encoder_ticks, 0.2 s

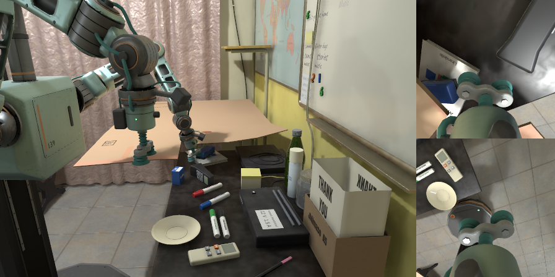R joints 160 -2 -16 106 -12 -54 -4, 500 -318 339, 0 0 -100, 0 -100 0, 40. L joints 125 38 21 115 45 10 -76, 498 392 63, 24 22 -95, -72 -61 -32, 40. Torso joints 572. Camera 672 -828 541, -9 95 -30, 100 8 -3
3868,2026,1869,3259,1911,1433,1999,40,3467,2485,2292,3358,2557,2166,1183,40,572

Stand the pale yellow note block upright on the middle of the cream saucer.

3868,2026,1869,3258,1910,1432,1999,40,3469,2443,2329,3304,2567,2072,1188,40,572
